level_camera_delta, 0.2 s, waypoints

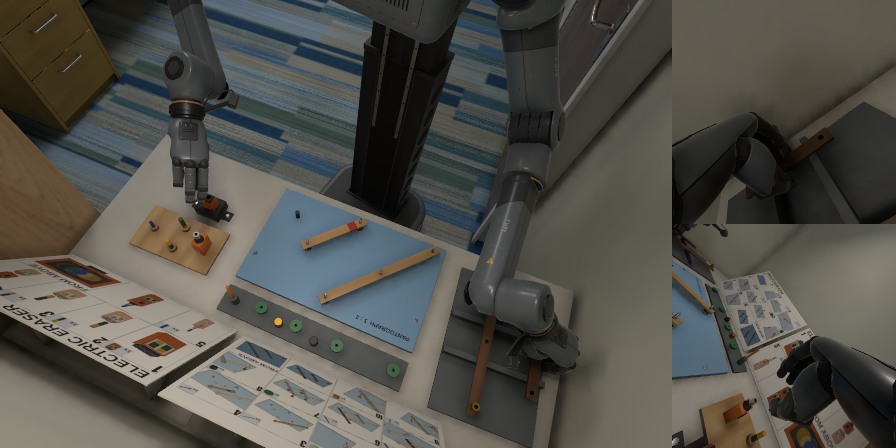R -260 707 452, -18 88 -44, 25 -39 -88, 30, tips 17 23 123, 26 70 124, 6 70 124, -13 40 67. L 415 839 154, 0 100 0, -94 0 35, 24, tips 17 -27 124, 25 -67 124, 6 -67 125, -13 -40 67. Base. Camera 1696, 2 88 47, 100 -3 0

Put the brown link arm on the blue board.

R500500500500500500501t500500500i500500500m500500500r500500499 L500500500500500500498t500497500i500501500m500503500r500500499 B500500500
